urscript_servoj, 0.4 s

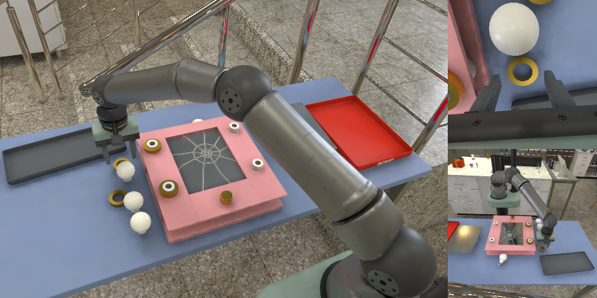R joints -23 61 16 59 -16 62 40, 625 352 904, 0 0 -100, 3 100 0, 59. Torso joints 560. Base. Camera -72 414 1626, 62 -34 -71, -41 -91 8
servoj([-0.4101, 1.0649, 0.2775, 1.0214, -0.2718, 1.0858, 0.7015])
rq_move(118)
set_torso([0.560])
set_base([0.000, 0.000, 0.0000])

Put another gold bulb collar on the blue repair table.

servoj([-0.3788, 0.9547, 0.2854, 1.0730, -0.2526, 1.1439, 0.6777])
